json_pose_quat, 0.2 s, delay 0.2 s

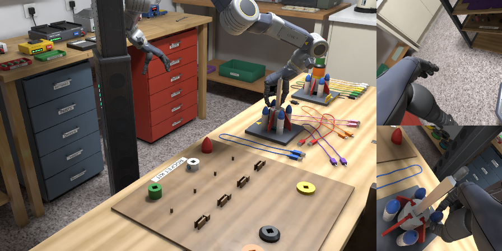R 374 -354 890, -5 -5 -100, -87 49 2, 7, tips 15 32 124, 16 63 125, 7 44 64, -10 42 58, -22 42 52. L 125 254 856, 0 0 -100, -100 0 0, 96, tips 15 12 123, 21 -106 124, 4 -106 125, -13 -107 122, -28 -104 102. Base. Camera -347 -1385 1428, 32 83 -45, 93 -36 -1
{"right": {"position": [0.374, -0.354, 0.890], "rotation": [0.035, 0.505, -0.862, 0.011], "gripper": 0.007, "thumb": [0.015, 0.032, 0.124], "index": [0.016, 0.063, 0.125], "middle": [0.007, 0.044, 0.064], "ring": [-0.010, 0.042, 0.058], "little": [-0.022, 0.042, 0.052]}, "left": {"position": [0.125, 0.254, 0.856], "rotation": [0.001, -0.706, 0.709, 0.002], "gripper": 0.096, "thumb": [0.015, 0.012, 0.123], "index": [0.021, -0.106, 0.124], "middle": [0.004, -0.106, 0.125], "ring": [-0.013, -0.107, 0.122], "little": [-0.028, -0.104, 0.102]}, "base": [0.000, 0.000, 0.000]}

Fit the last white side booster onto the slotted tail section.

{"right": {"position": [0.374, -0.354, 0.884], "rotation": [0.034, 0.505, -0.862, 0.011], "gripper": 0.000, "thumb": [0.016, 0.039, 0.122], "index": [0.016, 0.056, 0.123], "ring": [-0.010, 0.042, 0.057]}, "base": [0.000, 0.000, 0.001]}
